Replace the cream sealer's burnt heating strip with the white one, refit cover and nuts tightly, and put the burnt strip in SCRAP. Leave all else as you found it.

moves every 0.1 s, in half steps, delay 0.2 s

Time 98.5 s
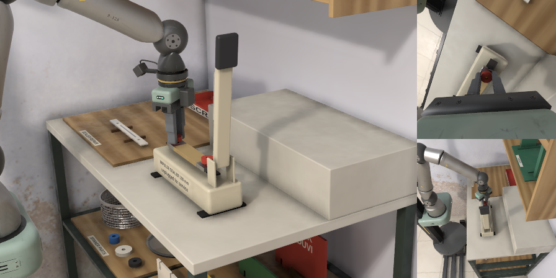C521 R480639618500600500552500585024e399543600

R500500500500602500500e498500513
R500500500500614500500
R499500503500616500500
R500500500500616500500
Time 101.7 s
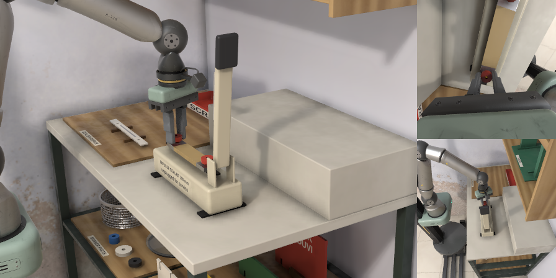C521 R480638618500600500451500413024e398543605

R500500500500384500500
R500500500500384500500
R500500500500384500500
R500500500500384500500
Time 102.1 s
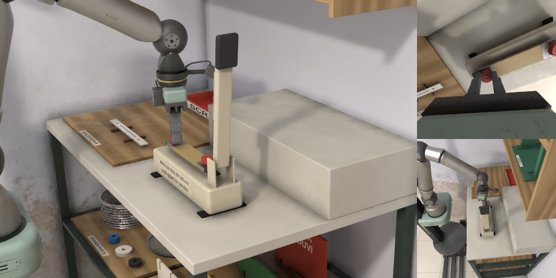C521 R480638618500600500526500404024e398543603

R501500502500386500500
R501500502500386500500
R501500502500384500500
R501500502500384500500
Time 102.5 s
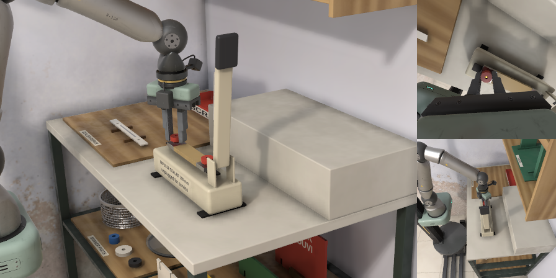C521 R480638618500600500591500459024e399543602

R501500502500384500500
R500500500500384500500
R500500500500388500500
R498500501500410500500e501502504
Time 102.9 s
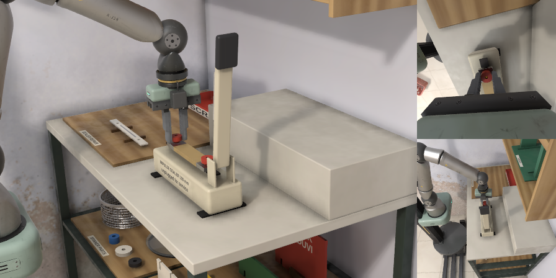C521 R480638618500600500583500555024e399543600

R498500501498438501500
R498500501498466501500
hold
hold
